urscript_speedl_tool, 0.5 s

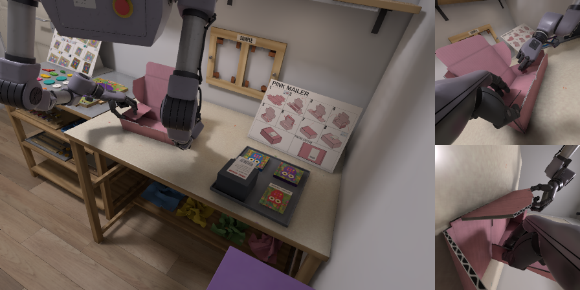R -110 635 1047, 15 52 84, -98 -3 20, 0, tips 12 39 123, 21 50 126, 5 51 125, -12 43 56, -28 40 51. L -348 603 1042, 33 94 3, -86 31 -41, 38, tips 28 -36 120, 24 -90 125, 5 -89 122, -11 -40 67, -27 -38 60. Base. Camera 676, 7 56 82, 99 -12 0

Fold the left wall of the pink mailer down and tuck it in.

speedl(in_tool([0.000, 0.000, 0.000, 0.00, 0.00, 0.00]), a=5) # right
rq_move(255) # right
set_thumb([0.000, 0.000, 0.000]) # right
set_index([0.000, 0.000, 0.000]) # right
set_middle([0.000, 0.000, 0.000]) # right
set_ring([0.000, 0.000, 0.000]) # right
set_little([0.000, 0.000, 0.000]) # right
speedl(in_tool([-0.031, -0.001, -0.003, -0.07, -0.04, 0.64]), a=5) # left
rq_move(67) # left
set_thumb([0.002, -0.003, 0.000]) # left
set_index([0.000, 0.000, 0.000]) # left
set_middle([0.000, 0.000, 0.000]) # left
set_ring([0.000, 0.000, 0.000]) # left
set_little([0.000, 0.000, 0.000]) # left
set_base([0.000, 0.000, 0.000])
